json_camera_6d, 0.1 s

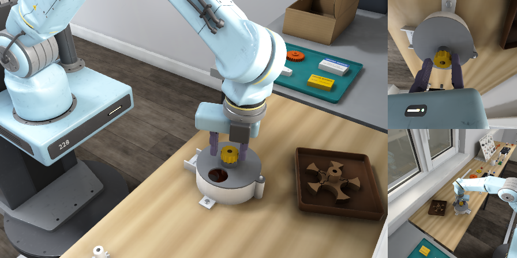R 81 42 641, 0 77 64, 97 15 -19, 40. Camera 518, 0 -77 -64
{"arm": {"position": [0.081, 0.042, 0.641], "rotation": [0.245, -0.617, 0.748, 0.970, 0.154, -0.191], "gripper": 0.040}}

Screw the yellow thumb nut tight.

{"arm": {"position": [0.081, 0.036, 0.648], "rotation": [-0.233, -0.618, 0.751, 0.972, -0.151, 0.178], "gripper": 0.040}}
